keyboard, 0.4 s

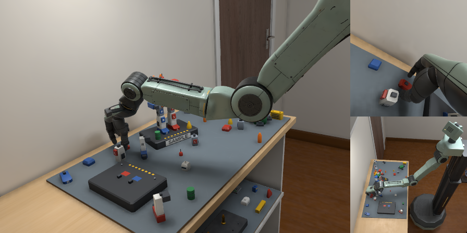R -237 435 910, -3 100 3, -66 -4 75, 29, tips 20 23 149, 20 90 150, 8 52 90, -13 49 80. Base. Camera 476, -3 36 93, 100 8 0

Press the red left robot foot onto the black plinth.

> f12 x9 thumb 0 6 0 index 0 -5 0
